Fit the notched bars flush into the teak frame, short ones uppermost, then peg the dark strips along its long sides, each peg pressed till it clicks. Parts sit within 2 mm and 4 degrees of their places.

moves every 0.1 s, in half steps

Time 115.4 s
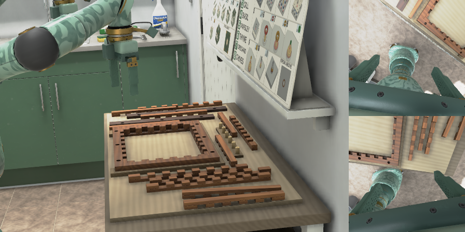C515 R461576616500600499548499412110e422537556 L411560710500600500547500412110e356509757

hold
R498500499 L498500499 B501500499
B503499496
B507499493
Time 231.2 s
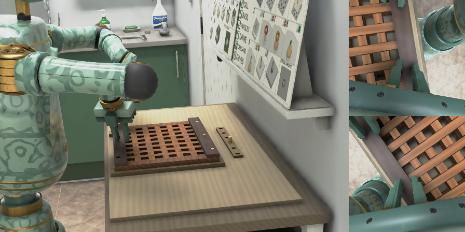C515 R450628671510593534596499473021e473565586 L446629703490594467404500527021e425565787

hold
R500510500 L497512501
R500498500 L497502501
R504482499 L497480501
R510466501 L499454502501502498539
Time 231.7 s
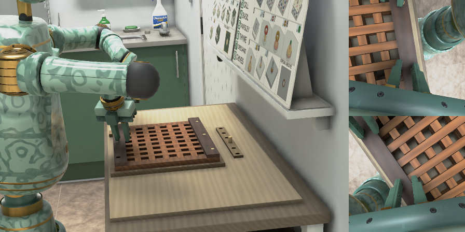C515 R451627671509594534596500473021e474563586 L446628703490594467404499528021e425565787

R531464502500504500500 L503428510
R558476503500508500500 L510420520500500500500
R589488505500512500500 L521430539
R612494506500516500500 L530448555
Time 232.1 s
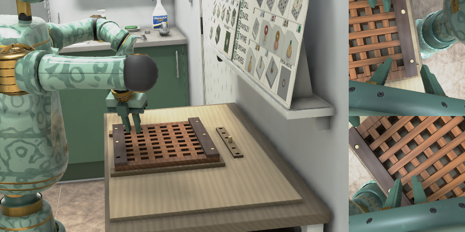C515 R462622672511594533595500469021e473559584 L448613707490594467404500528060e421556790

R625496506500518500500 L538470570
R631498506500518500500 L542486575
R635500506501520498500 L540496570e470494513
R635500508501520498500 L531500557
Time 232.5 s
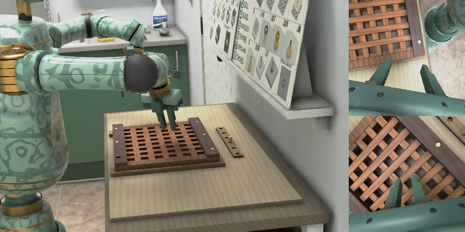C515 R490621674515594531590500456021e473560585 L456609722490594467404499528060e413555794

R633500507501518498500 L521500539
R633500505501518498500 L513502525
R626502507501518498500
R616506506501518498500 L501500503
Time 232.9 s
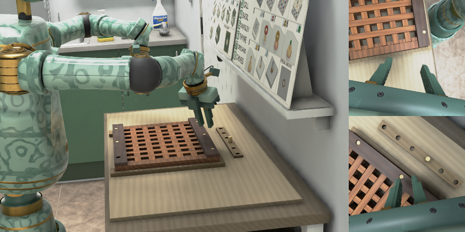C515 R518622676519594529584501445021e475562595 L460609728490594467404499528060e411555794

R593514506501514498500
R568522504499510497500
R537526502499506497500
R516524501
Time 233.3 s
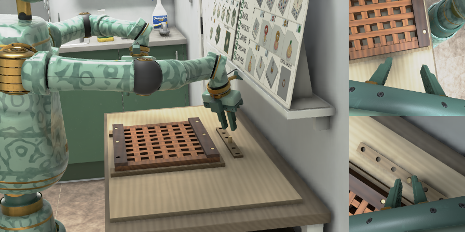C515 R533626677521594527579500439021e475566606 L460609728490594467404499528060e412555794

R502514501
hold
R497500501
hold
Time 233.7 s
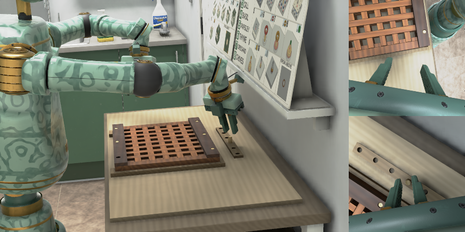C515 R533627677521594527579500439021e474567606 L460609728490594467404499528060e412555794

hold
hold
R500504500
R501510498
R500518500
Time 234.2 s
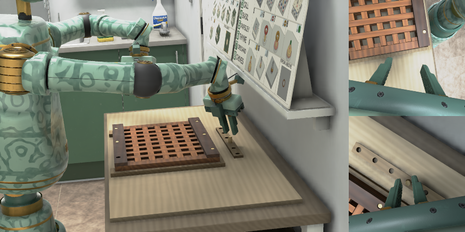C515 R533629677522594527579500439021e474568607 L460609728490594467404499528060e412555794

R500522500
R498518499
R499508497500502500479
hold
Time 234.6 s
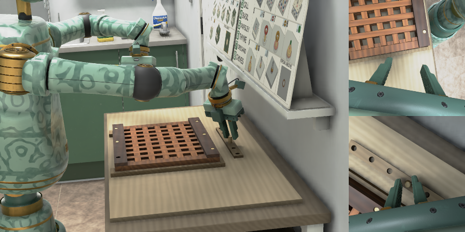C515 R533632677522594527579500438013e474570607 L460609728490594467404499528060e412555794

hold
hold
R500496500
R500488500
R498478499
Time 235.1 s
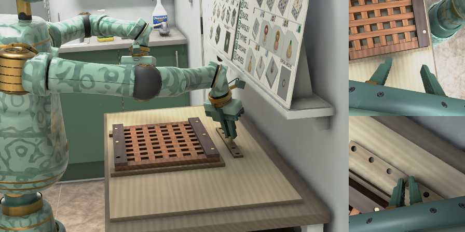C515 R533631677522594527578500438010e474570607 L460609728490594467404499528060e412555794

R494462498500498500500
R487448496500494500500
R465444486500486500500
R440450471500476500500
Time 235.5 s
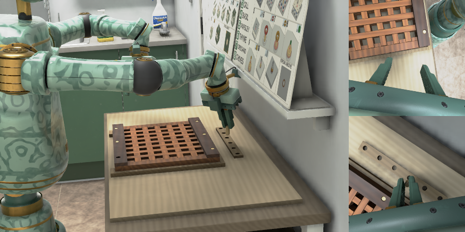C515 R530622675521594528581499442010e475565601 L460609728490594467404499528060e412555794

R415464458499466502500e493478407
R396476452499458502500e487484401
R386488449499454502500e480494403
R379494446499452502500e474500409
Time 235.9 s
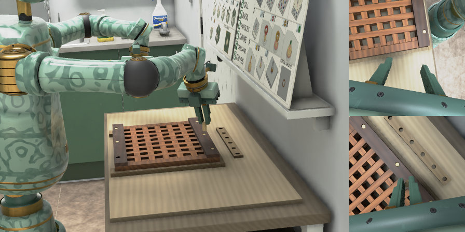C515 R510616666513594533594498467010e472562581 L460609728490594467404499528060e412555794

R379498446499452504500
R377500446499450504500
R379502446499450504500
R379502446499450502500
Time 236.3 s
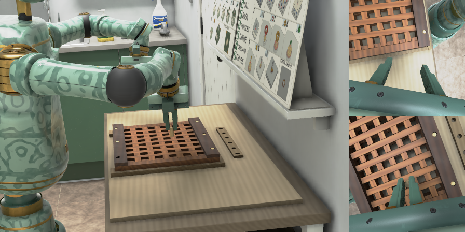C515 R485616654501594535600499501010e466562564 L460609728490594467404499528060e412555794

R379502446499452502500
R379502446499452502500
R392504451499456504500
R405506457499460504500
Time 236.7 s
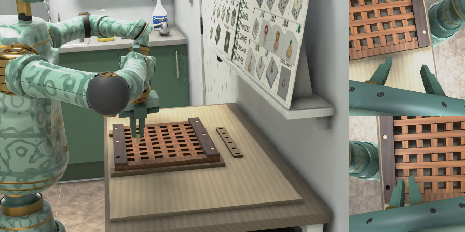C515 R462616643489594533594499533010e457564552 L459609728490594467404499528060e412555794

R425512466499468502500
R444518477499478502500
R468522487499488502500
R487520496
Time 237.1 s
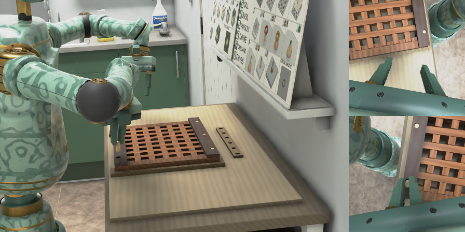C515 R450620637483594530587500549010e453566548 L460609728490594467404499528060e412555794

R496512499500498500500
hold
hold
R500500500
hold
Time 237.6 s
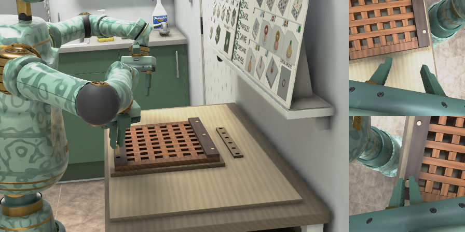C515 R450621637483594530587500549010e453567548 L460609728490594467404499528060e412555794

hold
R500504500
R500510500
R499514502502500501500
R499514502
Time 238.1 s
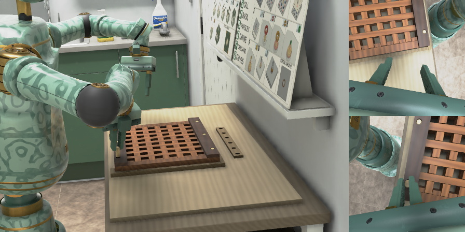C515 R450623637482594531587500549010e453568548 L460609728490594467404499528060e412555794

R500514500
R500514500
R500516500
R500516500
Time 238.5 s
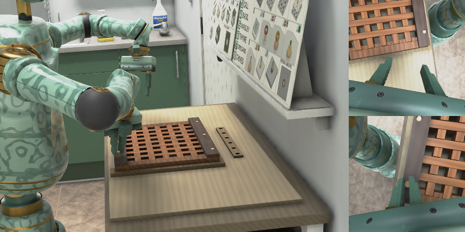C515 R450626638482593531587500550010e452570548 L460609728490594467404499528060e412555794

R500514500
R500512500
hold
hold
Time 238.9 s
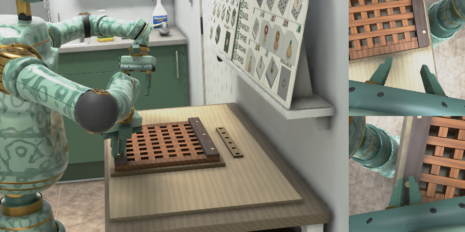C515 R450628638482593531587500549010e452571548 L459609728490594467404499528060e412555794

R501506498500500500511
hold
R498506499
hold
R498504499
R498492499
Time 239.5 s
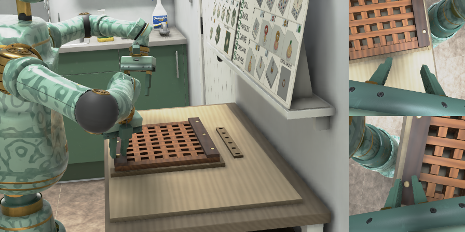C515 R450628637482593531587500549021e452571548 L460609728490594467404499528060e412555794

R500480500
R512478508
R520488515
R516500514
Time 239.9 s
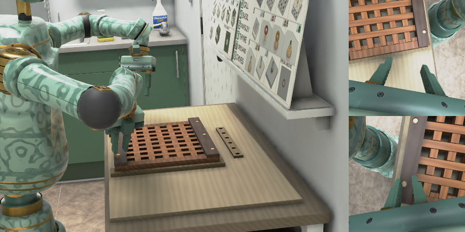C515 R452625639482593531587500550021e454569550 L459609728490594467404499528060e412555794

R506508506
R499518502
R500524500
R500526500
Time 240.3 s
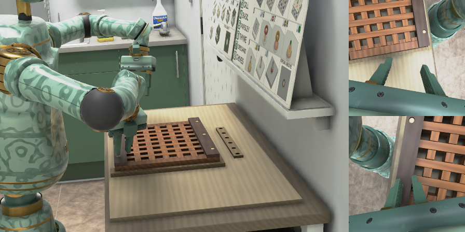C515 R453628640482593531587500549021e455571551 L459609728490594467404499528060e412555794

R498526499
R499522497499500497500
hold
hold
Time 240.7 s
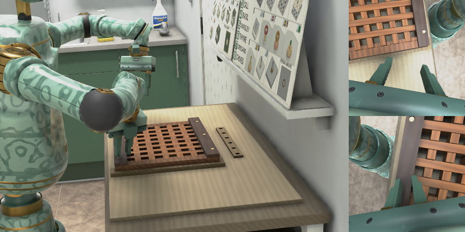C515 R453628640483593531587500549021e455571551 L459609728490594467404499528060e412555794

R499514497
R499504497
R501482498
R501456496501500498539
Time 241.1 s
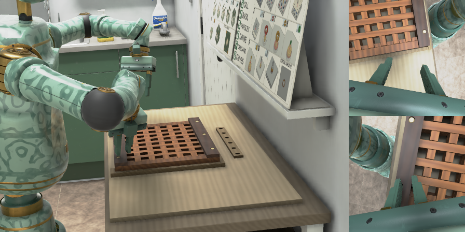C515 R453626640483594531587500549021e455571551 L460609728490594467404499528060e412555794

R507430492
R514420484500500500500
R527430469
R541448455
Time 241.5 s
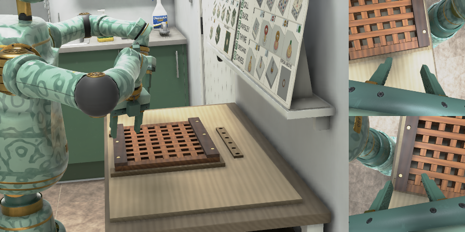C515 R458611635483594531587499549060e453562547 L460609728490594467404499528060e412555794

R551472441
R558488433
R552498440
R542500451
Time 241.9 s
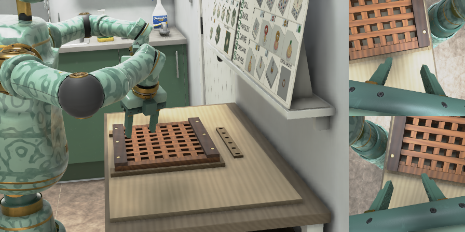C515 R469609623483593531587499549060e446560541 L460609728490594467404499528060e412555794

R528500467
R517500480
R507500492
hold
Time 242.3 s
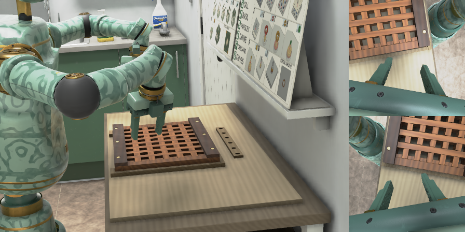C515 R472609619483593531587499549060e444560539 L460609728490594467404499528060e412555794

hold
hold
hold
hold
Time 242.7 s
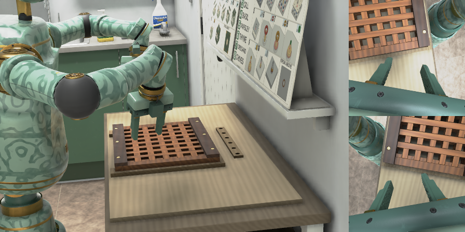C515 R472609619483594531587499549060e444560539 L460609728490594467404499528060e412555794

hold
hold
hold
hold
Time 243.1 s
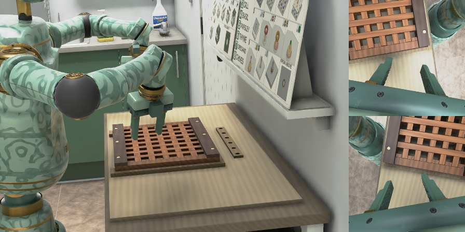C515 R472609619483594531587499549060e444560539 L460609728490594467404499528060e412555794

done
